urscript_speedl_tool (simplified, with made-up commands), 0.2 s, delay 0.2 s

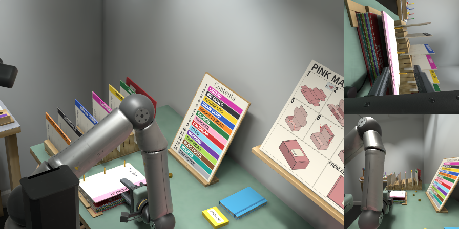R -81 1213 1405, -56 14 82, -8 -99 12, 45. Camera 1282, 3 54 84, 100 -6 0

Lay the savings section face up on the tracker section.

speedl(in_tool([-0.106, 0.225, 0.030, 0.43, 0.44, -0.60]), a=5)
rq_move(150)
